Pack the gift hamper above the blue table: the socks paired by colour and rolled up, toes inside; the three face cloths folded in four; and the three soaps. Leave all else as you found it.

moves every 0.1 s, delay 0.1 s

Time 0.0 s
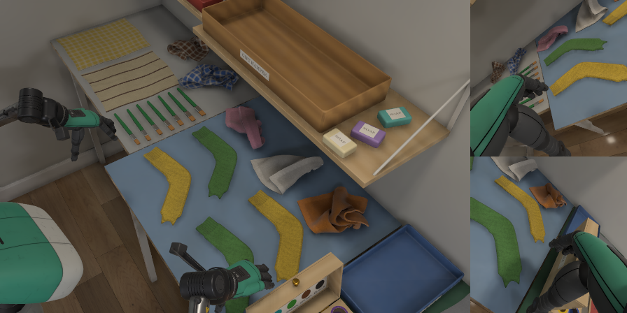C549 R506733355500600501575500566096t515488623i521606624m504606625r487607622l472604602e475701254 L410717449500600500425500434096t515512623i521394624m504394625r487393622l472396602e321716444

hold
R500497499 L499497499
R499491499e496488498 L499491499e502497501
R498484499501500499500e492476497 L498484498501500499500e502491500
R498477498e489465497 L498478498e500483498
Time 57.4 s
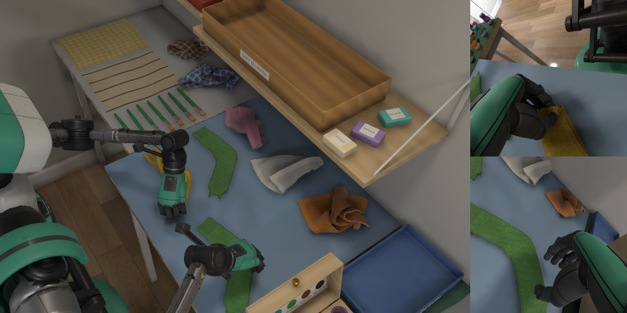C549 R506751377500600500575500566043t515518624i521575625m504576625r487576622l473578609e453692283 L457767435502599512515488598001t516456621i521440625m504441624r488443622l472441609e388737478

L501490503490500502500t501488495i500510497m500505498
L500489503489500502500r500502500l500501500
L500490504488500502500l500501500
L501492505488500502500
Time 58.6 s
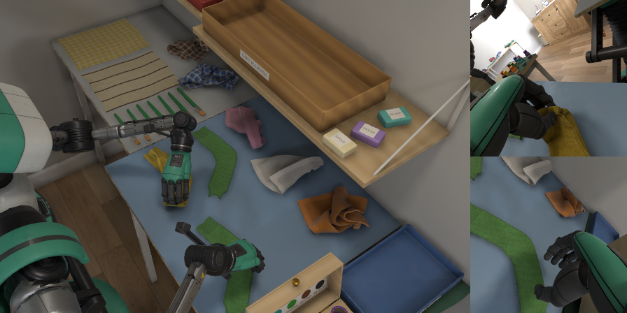C549 R506751377500600500575500566043t515518624i521575625m504576625r487576622l473578609e453692283 L458760438495595470514530594000t517456621i521440625m503442624r488445622l472443609e387738477

L499500500500500500500t501488495i499511496l500501500
Lm501505499
L500500501498500500500
L500499502496500501500t501487495r500501500
L500500504493500501500
L501501506490500501500i499511496
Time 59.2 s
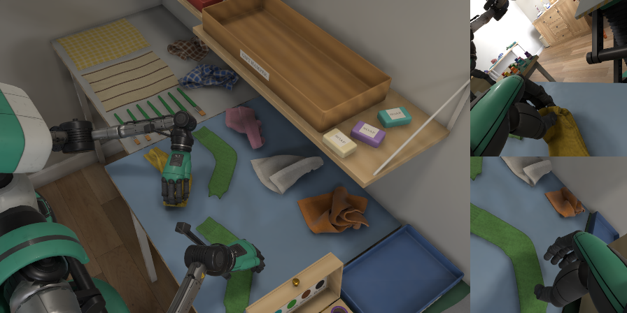C549 R506751377500600500575500566043t515518624i521575625m504576625r487576622l473578609e453692283 L458760439494594466514535593000t517456622i521440625m504442625r488446622l472444609e387739476

L501501507487500502500i499512496l500501500
L501501507487500503500t501487494e502497502
L501502507487500502500m500506498r500501500e502495503
L501502508487500502500e503496501
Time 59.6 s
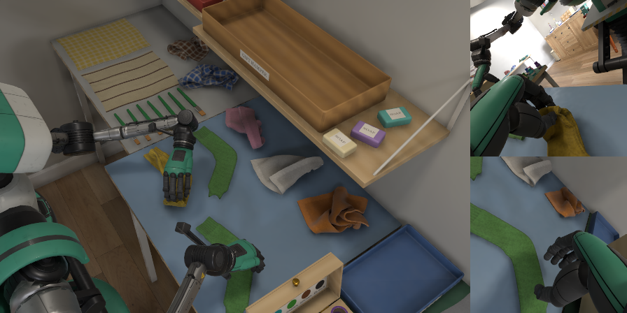C549 R506751377500600500575500566043t515518624i521575625m504576625r487576622l473578609e453692283 L458760441492586450513551585000t517455622i521440626m504442625r488446622l472445609e388738476

L500504507487500502500e505496499
L500507506487500502500t501487494e506495498
L501509506489500502500e508494497
L501509505491500502500e509495496
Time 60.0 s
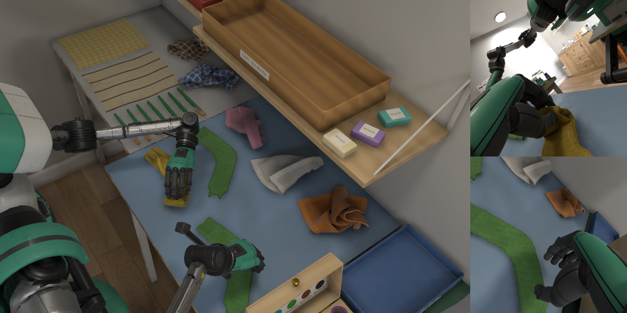C549 R506751377500600500575500566043t515518624i521575625m504576625r487576622l473578609e453692283 L458761443490576436512565575000t517455622i521440626m504443625r488447622l472445609e389737476

L501506503495500501500e506497497
L500502501498500500500e503499499
hold
hold
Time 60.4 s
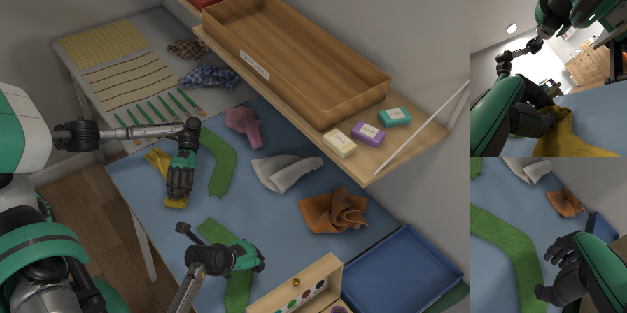C549 R506751377500600500575500566043t515518624i521575625m504576625r487576622l473578609e453692283 L459764444489570429511572569000t517455622i521440626m504443625r488447622l472445609e392735475

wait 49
Lt501487495
Lt500494498i499509497m500503498r500498500l500498500
Lt499505501i499503499m500499499r500494500l500494500
Lt498512503i500500499m500496500r500492500l500492500
Lt498512503i500499500
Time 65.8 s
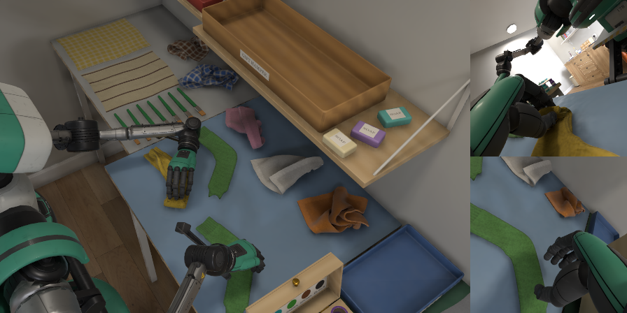C549 R506751377500600500575500566043t515518624i521575625m504576625r487576622l473578609e453692283 L459764444489570429511572569000t516456622i521440626m504443625r488445622l472442609e392735475

Lt499510502
Lt500504500
L500498499t500501500
L499497497t500501500i500498500m500498500r500498500l500498500
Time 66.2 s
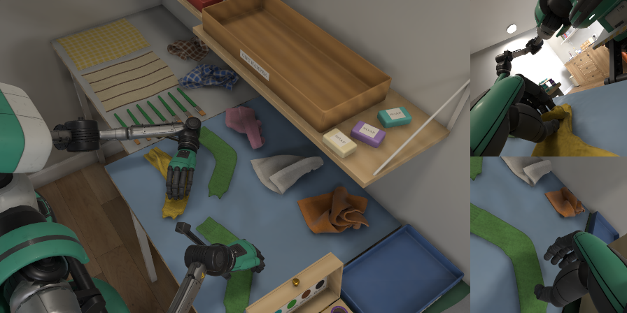C549 R506751377500600500575500566043t515518624i521575625m504576625r487576622l473578609e453692283 L459763444489570429511572569015t515469625i521439626m504439625r488439622l472436609e392735475

L499497497t500503500i500496500m500496500r500495500l500496500e498498505
L499498497e498496505
L500498499e499497503
Lt500502500i500498500m500498500l500498500e500499501
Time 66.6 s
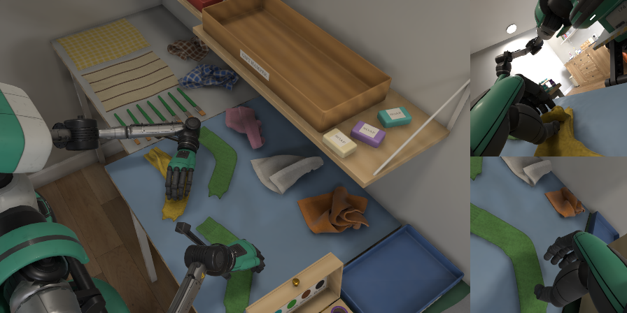C549 R506751377500600500575500566043t515518624i521575625m504576625r487576622l473578609e453692283 L458763443489570429511572569020t515471625i521436626m504436625r488435622l472433609e391735476

L500498504502500500500
L501496508504500500500t500502500i500498500m500498500r500498500l500498500
L502493510507500499500
L502491511509500499500t500502500i500498500m500498500r500498500l500498500
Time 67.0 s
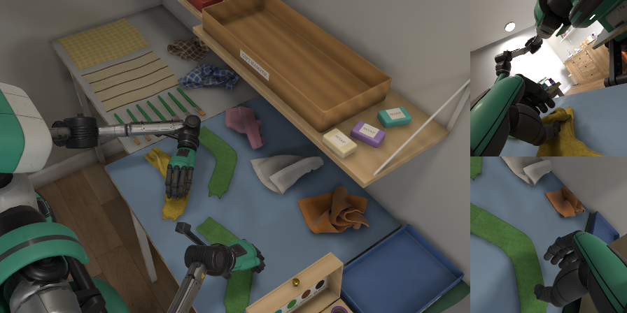C549 R506751377500600500575500566043t515518624i521575625m504576625r487576622l473578609e453692283 L459762445489572431511570571024t515473625i521433626m504434625r488433622l472431609e391734477

L501490509511500498500t501503500i500497500m500497500r500497500l500497500
L500490505513500498500i500498500r500498500
L500488502514500497500t500504500i500496500m500496500r500496500l500496500
L500487501515500497500t500502500i500498500m500498500r500498500l500498500
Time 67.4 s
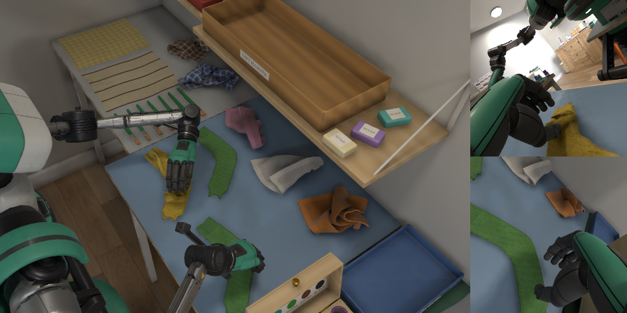C549 R506751377500600500575500566043t515518624i521575625m504576625r487576622l473578609e453692283 L459758449491582443512557581030t515476625i521431626m504431625r488430622l472428609e390730481

L500487500515500498500t500505500i500496500m500496500r500496500l500496500
L500488499515500498500t500502500i500498500m501498500r500498500l500498500
L499491499515500497500t500505500i500495500m501495500r500495500l500495500
L499493498515500497500
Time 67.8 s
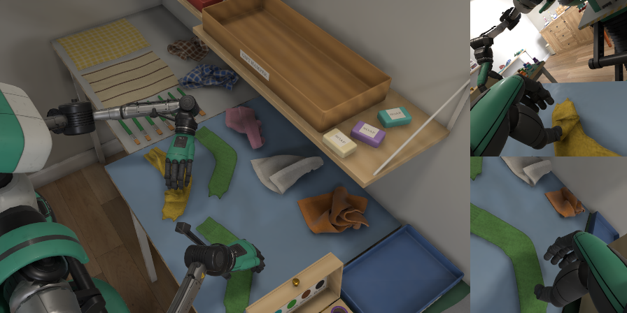C549 R506751377500600500575500566043t515518624i521575625m504576625r487576622l473578609e453692283 L460753450494594466514535593038t515480625i521426626m504426625r488426622l472424609e388725486

L499496496515500498500
L499498495515501498500
L499500492515501497500
L498499490515500497500e501490505
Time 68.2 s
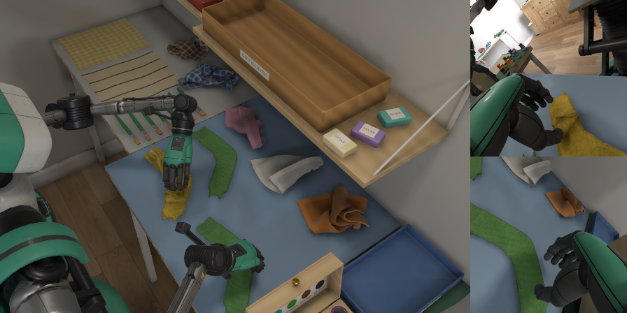C549 R506751377500600500575500566043t515518624i521575625m504576625r487576622l473578609e453692283 L459752449497599485515516598045t515483625i521423626m504423625r488422622l472421609e388723487

L497500488515500497500
L497500486515500497500
L498501484515500497500
L498501483514500498500
